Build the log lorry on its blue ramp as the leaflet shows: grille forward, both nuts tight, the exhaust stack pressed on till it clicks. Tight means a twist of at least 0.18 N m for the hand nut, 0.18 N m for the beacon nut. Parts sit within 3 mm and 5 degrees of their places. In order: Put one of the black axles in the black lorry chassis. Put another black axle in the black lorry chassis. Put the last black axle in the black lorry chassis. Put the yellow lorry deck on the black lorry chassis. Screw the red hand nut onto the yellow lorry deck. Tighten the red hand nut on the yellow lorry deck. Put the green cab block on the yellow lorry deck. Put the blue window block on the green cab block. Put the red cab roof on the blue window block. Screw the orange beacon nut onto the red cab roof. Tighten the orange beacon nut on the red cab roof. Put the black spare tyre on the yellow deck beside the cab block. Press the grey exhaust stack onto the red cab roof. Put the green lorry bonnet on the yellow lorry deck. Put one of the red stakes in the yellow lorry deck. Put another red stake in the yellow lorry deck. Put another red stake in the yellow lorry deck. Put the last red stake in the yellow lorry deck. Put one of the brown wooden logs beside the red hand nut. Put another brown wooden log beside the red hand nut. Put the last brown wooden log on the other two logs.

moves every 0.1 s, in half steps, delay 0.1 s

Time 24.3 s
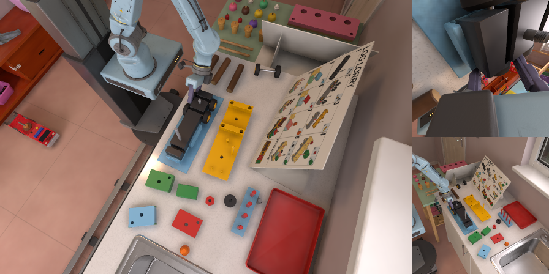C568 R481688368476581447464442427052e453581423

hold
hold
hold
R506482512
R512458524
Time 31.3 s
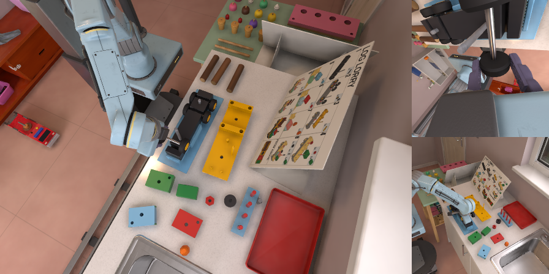C568 R459664322519590538461543419046e428590376

R500530500
R500512500
hold
hold
hold
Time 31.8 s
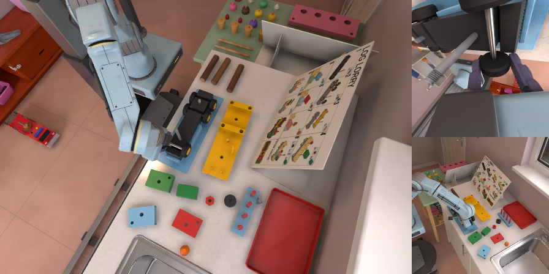C568 R459672322518591538461542418046e429591373

hold
R500500500
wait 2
R500508502
R498518502498500500500
R498520500
R500518500
R500526500
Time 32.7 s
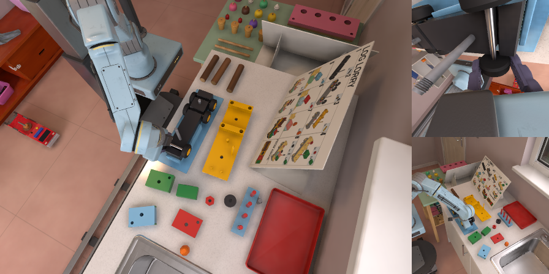C568 R459675322518591537461541418046e429592373

R500534500
R500530500
R500520500
hold
hold
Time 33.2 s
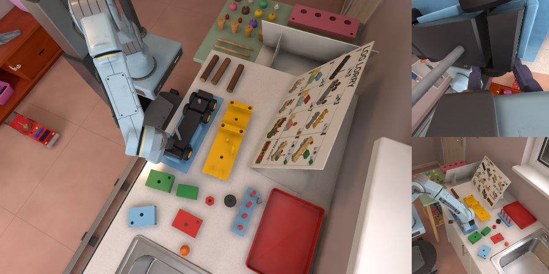C568 R459682322518591537461541418046e430594370

R500500500
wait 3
R500500502500500500510
R500500502500500500506
hold
hold
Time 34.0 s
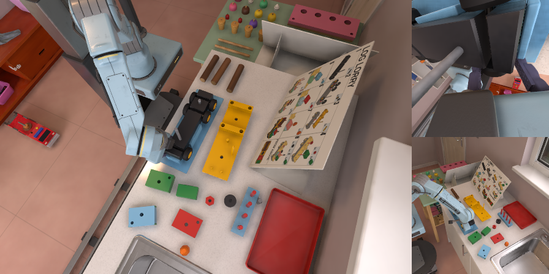C568 R459683322518591537460541418052e430594371

hold
hold
R496476492
R494446484
R494412486
R498388494
